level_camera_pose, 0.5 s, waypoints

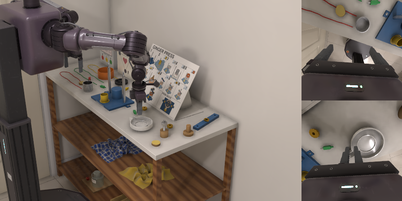R -57 981 1884, 0 100 1, 22 0 -98, 13. L -433 889 2237, 0 100 0, 77 0 -64, 110. Base. Camera 1040, 0 44 90, 100 0 0
R486745721500600501522500402013 L392722809500600500577500436110 B500500500

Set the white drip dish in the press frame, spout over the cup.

R486753721500600500522500402013
